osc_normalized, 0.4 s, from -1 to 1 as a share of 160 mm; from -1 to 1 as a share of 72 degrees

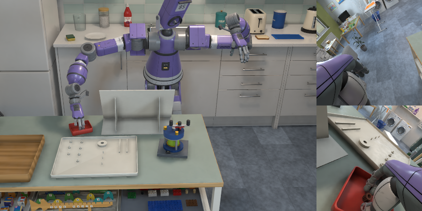R 477 -531 22, 0 0 -100, 97 26 0, 24, tips 15 27 124, 24 66 126, 6 66 125, -10 41 65. L 362 385 397, 0 0 -100, -94 -34 0, 96, tips 15 12 123, 21 -106 124, 4 -106 125, -13 -107 122. Base. Camera 2397 -232 1169, -88 7 -47, 7 100 2

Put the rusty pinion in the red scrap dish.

[0.000, 0.001, 0.228, 0.000, 0.000, 0.000, 0.50, 0.000, 0.000, 0.000, 0.000, 0.000, 0.000, 0.000, 0.000, 0.000, 0.000, 0.000, 0.000, 0.000, 0.000, 0.000, 0.000, 0.000, 0.000, -1.00, 0.000, 0.000, 0.000, 0.000, 0.000, 0.000, 0.000, 0.000, 0.000, 0.000, 0.000, 0.000, 0.000, 0.000, 0.000]
